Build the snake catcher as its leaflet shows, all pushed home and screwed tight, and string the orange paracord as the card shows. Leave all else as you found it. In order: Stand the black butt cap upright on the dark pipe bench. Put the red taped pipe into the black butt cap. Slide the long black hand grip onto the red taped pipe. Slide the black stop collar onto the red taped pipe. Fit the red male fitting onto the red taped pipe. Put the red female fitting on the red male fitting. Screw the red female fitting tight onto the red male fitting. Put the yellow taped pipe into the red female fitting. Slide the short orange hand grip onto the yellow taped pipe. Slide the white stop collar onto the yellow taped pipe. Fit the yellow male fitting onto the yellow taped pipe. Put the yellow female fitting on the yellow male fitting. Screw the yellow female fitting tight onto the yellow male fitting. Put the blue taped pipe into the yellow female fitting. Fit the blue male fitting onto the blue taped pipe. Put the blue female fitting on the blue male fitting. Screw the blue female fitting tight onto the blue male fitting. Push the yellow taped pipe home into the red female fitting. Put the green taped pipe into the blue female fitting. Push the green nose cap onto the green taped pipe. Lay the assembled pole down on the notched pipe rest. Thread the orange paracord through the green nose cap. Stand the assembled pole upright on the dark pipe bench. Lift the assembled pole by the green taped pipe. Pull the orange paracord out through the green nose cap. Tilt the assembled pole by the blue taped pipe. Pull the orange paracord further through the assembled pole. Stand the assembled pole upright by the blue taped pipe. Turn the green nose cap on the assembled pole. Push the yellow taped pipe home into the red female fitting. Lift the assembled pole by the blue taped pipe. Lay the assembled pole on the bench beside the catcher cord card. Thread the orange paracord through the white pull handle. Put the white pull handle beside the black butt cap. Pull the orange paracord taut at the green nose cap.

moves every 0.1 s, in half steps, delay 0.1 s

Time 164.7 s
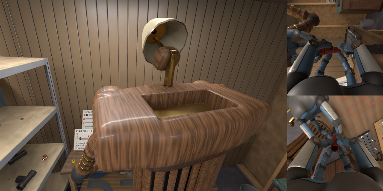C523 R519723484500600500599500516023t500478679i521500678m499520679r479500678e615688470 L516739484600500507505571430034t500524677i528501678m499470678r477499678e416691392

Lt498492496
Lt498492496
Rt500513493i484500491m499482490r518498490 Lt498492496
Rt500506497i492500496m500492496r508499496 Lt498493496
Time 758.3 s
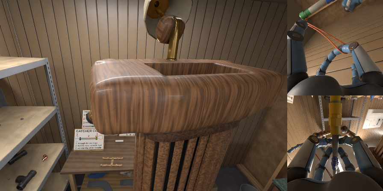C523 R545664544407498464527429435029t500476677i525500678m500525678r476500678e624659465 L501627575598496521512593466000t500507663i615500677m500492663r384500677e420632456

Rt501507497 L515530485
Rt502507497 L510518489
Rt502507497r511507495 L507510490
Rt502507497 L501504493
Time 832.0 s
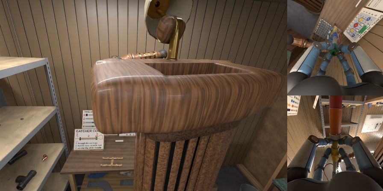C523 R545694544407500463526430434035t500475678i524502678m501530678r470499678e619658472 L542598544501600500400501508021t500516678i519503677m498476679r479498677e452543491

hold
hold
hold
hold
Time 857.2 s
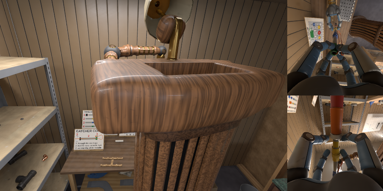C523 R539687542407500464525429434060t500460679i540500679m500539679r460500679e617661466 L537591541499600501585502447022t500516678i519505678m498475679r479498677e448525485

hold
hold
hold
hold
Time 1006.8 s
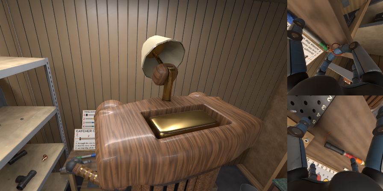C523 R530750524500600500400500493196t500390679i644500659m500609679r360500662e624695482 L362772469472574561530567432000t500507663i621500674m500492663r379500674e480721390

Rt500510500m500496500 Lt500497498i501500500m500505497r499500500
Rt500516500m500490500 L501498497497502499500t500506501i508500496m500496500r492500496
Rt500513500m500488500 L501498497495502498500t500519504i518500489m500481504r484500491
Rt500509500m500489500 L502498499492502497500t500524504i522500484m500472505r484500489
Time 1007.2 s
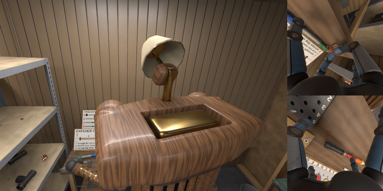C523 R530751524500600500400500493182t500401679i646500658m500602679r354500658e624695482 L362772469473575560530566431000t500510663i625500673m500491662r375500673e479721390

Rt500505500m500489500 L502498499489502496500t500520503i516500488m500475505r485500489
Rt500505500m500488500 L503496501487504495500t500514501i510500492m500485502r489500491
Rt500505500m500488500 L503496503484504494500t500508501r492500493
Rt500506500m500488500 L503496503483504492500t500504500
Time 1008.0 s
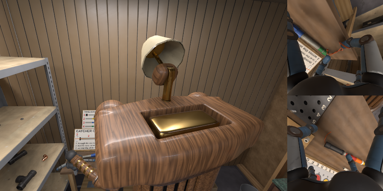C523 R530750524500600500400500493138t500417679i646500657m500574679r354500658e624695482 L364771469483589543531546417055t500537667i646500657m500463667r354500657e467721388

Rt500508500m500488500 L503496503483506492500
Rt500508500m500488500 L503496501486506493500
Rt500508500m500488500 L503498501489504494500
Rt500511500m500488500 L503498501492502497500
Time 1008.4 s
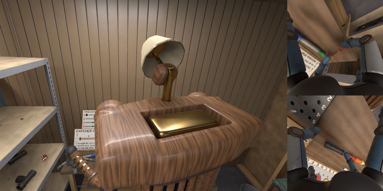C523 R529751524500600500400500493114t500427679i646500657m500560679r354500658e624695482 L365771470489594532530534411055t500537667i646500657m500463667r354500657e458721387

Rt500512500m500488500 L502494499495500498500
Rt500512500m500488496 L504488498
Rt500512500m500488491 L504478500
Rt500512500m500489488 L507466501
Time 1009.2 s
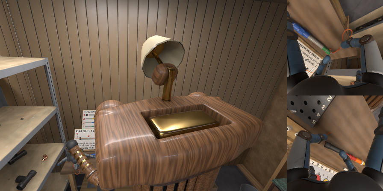C523 R530750524500600500400500493055t500457675i646500657m500531664r354500658e624695482 L367760471490595529530531410055t500537667i646500657m500463667r354500657e454720388

Rt500511489 L508456503
Rt500510494m500495500 L507466501
Rt500508497m500495500 L504476500
Rt500505499 L502488499
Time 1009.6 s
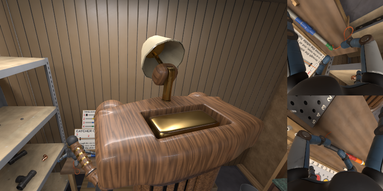C523 R530751524500600500400500493033t500470663i646500657m500523663r354500658e624695482 L369751471490595529530531410055t500537667i646500657m500463667r354500657e451720388

Rt500504500 L502496499
Rt500504500
Rt500506500
R502500499t500505500m500498500
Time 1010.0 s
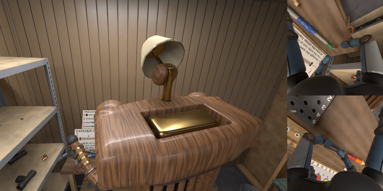C523 R529750524500600500400500493025t500476663i646500657m500520663r354500658e624695482 L369750472490595529530531410055t500537667i646500657m500463667r354500657e450720388

R505510502t500505500
R507522506t500501498i499500501m500496498r501500501
R511536510502502499500t500502500i501500500m500499500r500501500
R514548516r500501500
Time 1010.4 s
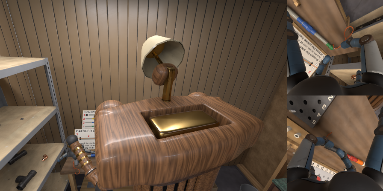C523 R530754525500600500400500493017t500481662i646500658m500517662r354500658e624695481 L369750472490595529530531410055t500537667i646500657m500463667r354500657e450720388

R517554519500502500500m500501501r500500499
R517556519500504500500i499500501
R516556517r498499498
R515556515r497500497
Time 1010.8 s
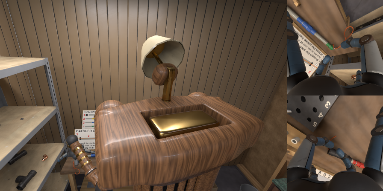C523 R534767529501600499400501495016t500482663i645500658m500518663r358500661e625696479 L369750472490595529530531410055t500537667i646500657m500463667r354500657e450720388

R511556510503502501500r497500497
R506552504r495500496
R502540499
R499526498r495500496
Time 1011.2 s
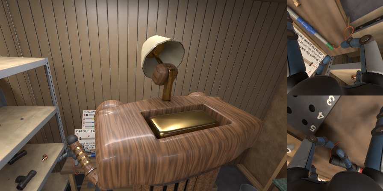C523 R536779532500600500400500496016t500482663i646500658m500518663r358500661e624698477 L369750472490595529530531410055t500537667i646500657m500463667r354500657e450720388

R501512497500500500500
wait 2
Rt500501500
Rt500505500m500495500
hold
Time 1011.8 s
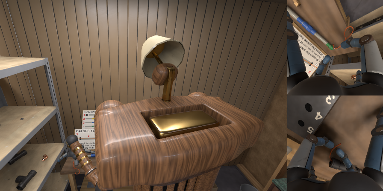C523 R536782532500600500400500496016t500482663i646500658m500518663r354500657e623699476 L369750472490595529530531410055t500537667i646500657m500463667r354500657e450720388

Rt500505500m500495500
Rt500505500m500495500
Rt500505500m500495500
Rt500505500m500495500
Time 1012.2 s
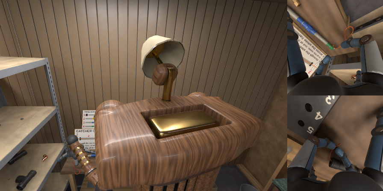C523 R536782532500600500400500496005t500488663i646500658m500512663r354500657e623699476 L369750472490595529530531410055t500537667i646500657m500463667r354500657e450720388

Rt500504500m500495500
Rt500502499i499500500m500497498r502500502
Rt500504497i495500504m500494496r506500505
Ri492500506r507500506
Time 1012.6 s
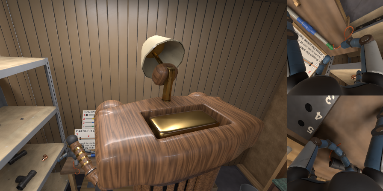C523 R536781532500600500400500496000t500492664i645500658m500509664r354500657e623699476 L369750472490595529530531410055t500537667i646500657m500463667r354500657e450720388

Ri492500506r508500506
Ri492500506r508500506
Ri492500506r508500506
Ri492500505r508500506
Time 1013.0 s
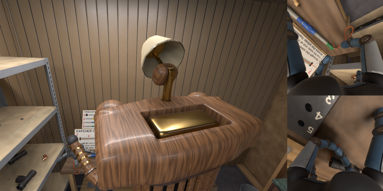C523 R536781532500600500400500496000t500493663i637500664m500508663r362500664e623699476 L369750472490595529530531410055t500537667i646500657m500463667r354500657e450720388

Ri492500505r508500505
Ri492500505r508500505
Ri492500505r508500505
R500496500500498500500r508500505
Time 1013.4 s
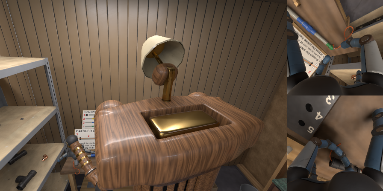C523 R536781532500600500400500496000t500493663i634500667m500508663r366500667e623699476 L369750472490595529530531410055t500537667i646500657m500463667r354500657e450720388

R501488502500492500500i492500505r508500505
R504476505500486500500i493500504r508500505
R509464509500480500500i494500504r508500504
R513460510500472500500i494500503r506500503e521468532
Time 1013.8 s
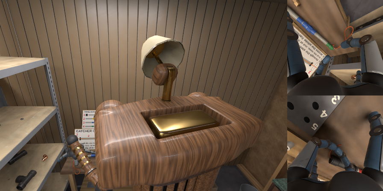C523 R536777533500600500401500489000t500493663i626500672m500508663r374500672e624697478 L369750472490595529530531410055t500537667i646500657m500463667r354500657e450720388

R518460507500468500500e528462533
R523460507500464500500e530462528
R525462506498462501500
R527464506498462501500
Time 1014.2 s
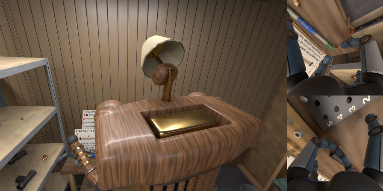C523 R540769535500600501407501463000t500493663i620500674m500508663r379500674e630690484 L369750472490595529530531410055t500537667i646500657m500463667r354500657e450720388

R527464506500464500500
R527464506500468500500
R528466503498472501500
R528468503500478500500
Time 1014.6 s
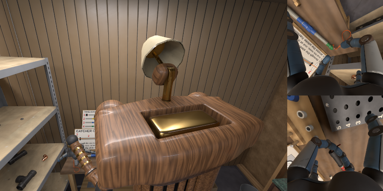C523 R546761536500600501420500440000t500493663i620500674m500508663r379500674e638681488 L369750472490595529530531410055t500537667i646500657m500463667r354500657e450720388

R527468501500482500500
R529470500499484498500
R529470500497484499500
R527470501500486500500
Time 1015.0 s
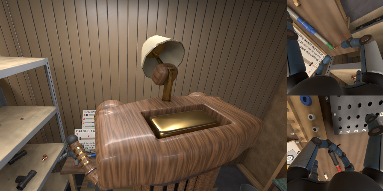C523 R552754537500600500430501429000t500493663i620500674m500508663r379500674e644675489 L369750472490595529530531410055t500537667i646500657m500463667r354500657e450720388

R527470501500486500500
R524474500500488500500
R519478498500492500500
R512486497500494500500
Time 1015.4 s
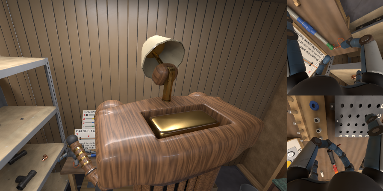C523 R558748537500600501437501422000t500493663i620500674m500508663r379500674e650670489 L369750472490595529530531410055t500537667i646500657m500463667r354500657e450720388

hold
hold
hold
hold
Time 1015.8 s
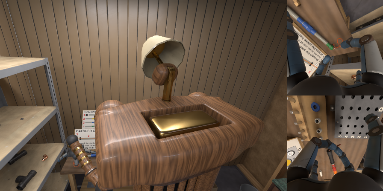C523 R559747537500600501439501421000t500493663i620500674m500508663r379500674e651668489 L369750472490595529530531410055t500537667i646500657m500463667r354500657e450720388

hold
R499498498
hold
hold
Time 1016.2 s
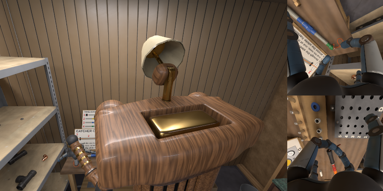C523 R559747537500600501439501421000t500493663i620500674m500508663r379500674e651668489 L369750472490595529530531410055t500537667i646500657m500463667r354500657e450720388

hold
hold
hold
hold
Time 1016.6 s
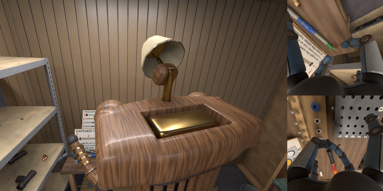C523 R559747537500600501439501421000t500493663i620500674m500508663r379500674e651668489 L369750472490595529530531410055t500537667i646500657m500463667r354500657e450720388

hold
R493504490500506500500 L499498498498510501500t500498499m500502498
R488510479500514500500 L498498501496522502500t500491496m500507496e472496495
R481516467500522500500 L495500504493534503500t500488496m500512496
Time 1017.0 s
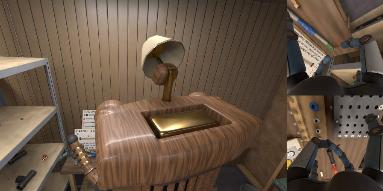C523 R558748536500600500436500423000t500493663i620500674m500508663r379500674e651669488 L369750472491595529525530408052t500536667i646500657m500464666r354500657e450720388

R474520457500528500500 L494500505491544504500t500499499i499500501m500501500r501500501
R471524449500532500500 L496500506488552503500t500505501i499500500m500498499r499500500
R469526446500534500500 L495498509489556505500t500501499m500501499
R470528448499534498500 L495498509489556505500t500498500
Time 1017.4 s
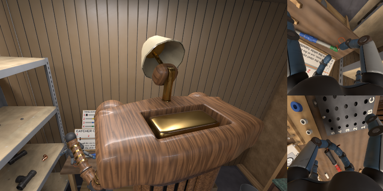C523 R552753527500600500420500440000t500493663i620500674m500508663r379500674e647677484 L368750473497597523489523403045t500533665i644500659m500468664r354500657e440718387

R472528451499532498500 L497500508487554506500t500501500i502500498m500507497r503500503
R473530455500528500500 L495500509487554506500t500496499i505500495m500502499r501500501e441478500
R475534459500526500500 L497498508488556503500t500497498i505500495
R477536462500522500500 L496498506488556503500t500494497i503500497m500503499r501500501
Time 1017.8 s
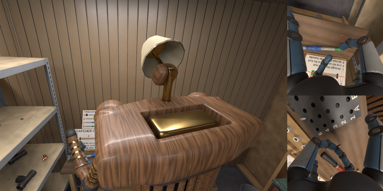C523 R546760517500600500408500460000t500493663i620500674m500508663r379500674e642687477 L367751476501599514448512415037t500530664i641500662m500473662r355500658e429714388

R479536468500520500500 L498498510489556505500t500499500i505500495m500499501r500500499
R481536473500518500500 L498500510489556505500t500499499i505500496m500502499r501500500
R481538473500516500500 L498502510489554505500t500499501i507500494m500501501r499500499
R482538475501516502500 L494508511494554505500t500499500i505500495m500501500
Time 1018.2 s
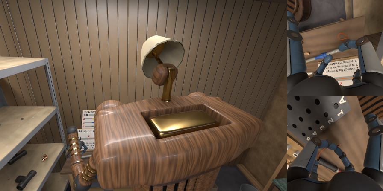C523 R541769510500600500403500475000t500493663i620500674m500508663r379500674e637694471 L366751477502600503417503445033t500526662i641500662m500474662r359500662e418709389

R485536476500514500500 L490516513495556504500t500498499i500500499m500504498r498500499
R487530480500510500500 L489524514496558502500t500500501i502500498m501500500r496500496
R492522486500508500500 L488532516500558500500t500498499i502500498m500503499r499500499e462478499
R497510493 L486534517502556499500t500500501i506500494m500499502r497500497
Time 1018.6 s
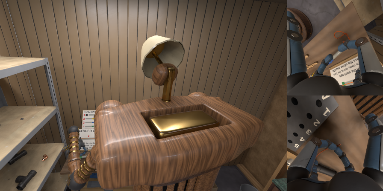C523 R537776506500600499401500485000t500493663i620500674m500508663r379500674e633699467 L364756481500600499401500486029t500525662i640500663m500476661r356500660e411705390

L485532515503554501500t500499499i504500496m500501500r499500500
L488530516503554501500t500500501i505500496m500499501r499500499
L489528514502550499500
L491520510502538499500m500499501
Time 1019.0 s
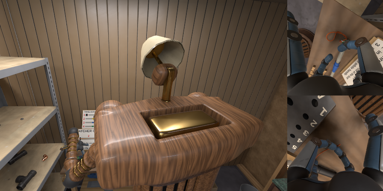C523 R537777505500600499401500486000t500493663i620500674m500508663r379500674e633700466 L360764485500600499404500529029t500524662i641500662m500476662r355500659e404700390

L494514507503524501500i504500496r497500497
L497504503501512502500
Li503500497
L504498498i504500496
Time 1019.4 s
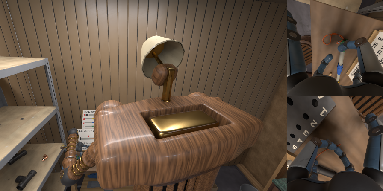C523 R537777505500600499401500486000t500493663i620500674m500508663r379500674e633700466 L359767487500600499410500544029t500524663i643500661m500476663r357500661e401698391

Li503500497
Li503500497
hold
R502500499 Li503500497
L504496500
R504500498
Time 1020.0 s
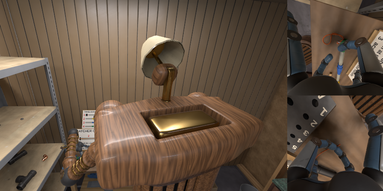C523 R537777505500600499401500486000t500493663i620500674m500508663r379500674e633700466 L359767487500600499410500544029t500524663i641500662m500476663r357500660e401698391

L502498499i503500497
hold
Li503500497
Li506500494
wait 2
R502500499503508501500 L505500491502490499500t500499500m500501500r497500497
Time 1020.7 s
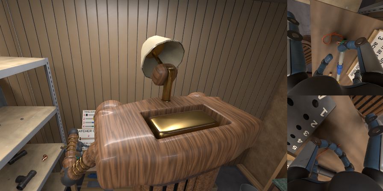C523 R537777505500600499401500486000t500493663i620500674m500508663r379500674e633700466 L359767487500600499410500544029t500524663i640500663m500476663r357500660e401698391

R504498500503516501500t500502498i504500498m500496497r496500498 L508504483502478499500t500495500m500505500
R505496498500516500500t500496499i515500492m500503498r487500492 L512508473500464500500
R504494498500514500500t500491499i518500489m500508499r484500490 L515512465500454500500t500495500m500505500
R502488499500508500500t500490500i520500486m500510500r484500489 L516518467501452502500t500498499i505500496m500503498r497500497
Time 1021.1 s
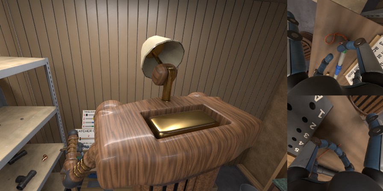C523 R537777505500600500400500496000t500491662i629500670m500509662r372500670e633701463 L361768482500600500403500524021t500520663i640500663m500480663r358500661e408703388

R503480501500504500500i514500489r488500491 L515528469498456501500t500499500i506500495m500502500r496500496
R502472510r491500493 L509540481498474501500i503500497r495500496
R502468523r494500495e491500509 L503550492498492501500i504500497r497500497
R498478540r496500497 L503542497r495500496
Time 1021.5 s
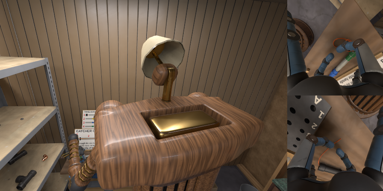C523 R538773506500600500400500499016t500482663i645500658m500518663r358500660e633701464 L363774477500600500400500499017t500519663i644500659m500482663r358500661e414707386

R498490554500498500500 L501528497r498500498
R498496555500496500500 L501514497
R500496548
R501496537
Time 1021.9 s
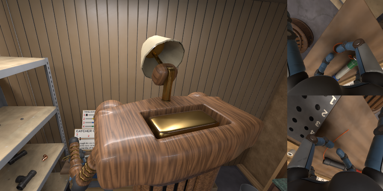C523 R537770517500600499400500497017t500482663i646500657m500518663r354500657e629700469 L363782477500600499400500498017t500518663i646500658m500482663r354500658e415707387

R500498524503498501500
R500498511 L502498499m500499500
hold
hold
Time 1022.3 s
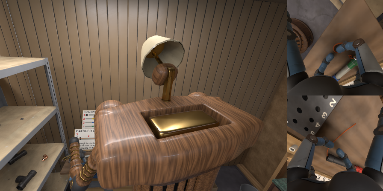C523 R537769524500600500400500496017t500482663i646500657m500518663r354500657e628699472 L363782477500600500400500499017t500518663i646500657m500482663r354500657e415708387

hold
R502512499 Lt500495500m500505500
R501524502
R500538504500498500500 Lt500495500
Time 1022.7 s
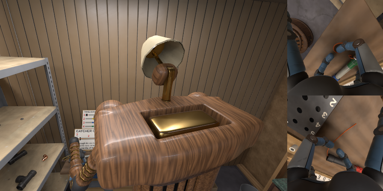C523 R537771524500600500400500496017t500482663i646500657m500518663r354500657e628699472 L363782477500600500400500499016t500518663i646500657m500482663r354500657e415708387

R501546506 Lt500495500m500505500
R502540504500498500500 Lt500495500m500505500
R501528502 Lt500495500m500505500
R501514502 Lt500495500m500505500
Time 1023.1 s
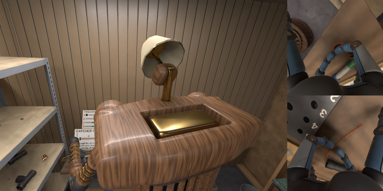C523 R537780525501600500400501495017t500482663i646500657m500518663r354500657e625700472 L363782477500600500400500499001t500510663i646500657m500489663r354500657e415708387

R502504499 Lt500499499m500502499
Lt500497498i495500504m500505497r505500504
Li492500506m500506496r507500506
Li492500506r508500506
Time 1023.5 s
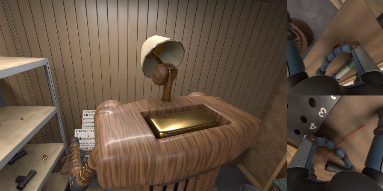C523 R537782525500600500400500495017t500482663i646500657m500518662r354500657e625701472 L363782477500600500400500499000t500508663i645500658m500491663r355500658e415708387

Li492500506r508500506
Rm500500501 Lt500496497i492500505r508500506
Li492500505r508500506
Rt500505500m500495500 L502494499500498500500i493500505r508500505
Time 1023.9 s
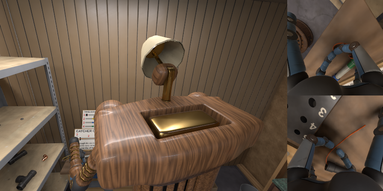C523 R537782525500600500400500495017t500482663i646500657m500518663r354500657e625701472 L363781477500600500400500499000t500508663i635500666m500492663r363500664e415708387

L502484499r508500505
Rt500505500m500495500 L502472504i495500503r508500505
Rt500505500m500495500 L501460506500498500500i493500504r508500505
Rt500505500m500495500 L501452508500494500500i493500504r507500504
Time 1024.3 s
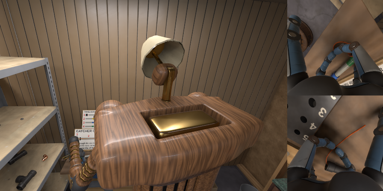C523 R537782525500600500400500495007t500487663i646500657m500514662r354500657e625701472 L363778478500600500400500498000t500508663i628500670m500492663r371500670e415707387

Rt500504500m500495500 L502448510500490500500r506500503
Rt500504500m500495500 L503450512500488500500
Rt500501499i499500501m500498499r501500501 L502454510499484498500
Rt500503498i494500505m500495497r504500504 L503458507499472498500e484490514
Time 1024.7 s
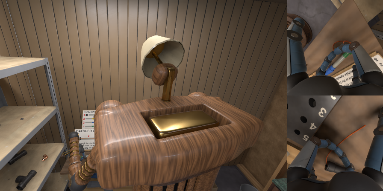C523 R537782525500600500400500495000t500492663i646500657m500508663r354500657e625700472 L363768480500600501400500491000t500508663i622500674m500492663r378500674e413706388

Rt500503497i493500506m500495496r507500506 L501460508500458500500
Ri492500506r509500507 L503464507500444500500
Ri492500506r508500507 L503468507500432500500
Ri492500506r506500504 L502474505500428500500
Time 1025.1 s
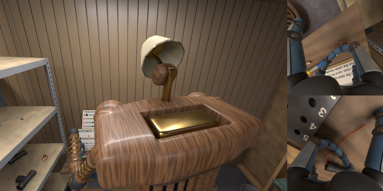C523 R537782525501600500400501495000t500492662i640500663m500508662r361500664e625701472 L363759482500600501408500460000t500508663i621500674m500492663r379500674e412706391

Ri492500506r504500503 L503482503500426500500
Ri492500505r505500503 L503490501500424500500
Ri492500505r508500505 L502492499499418498500
Ri492500505r507500505 L502492499499412498500e510502517
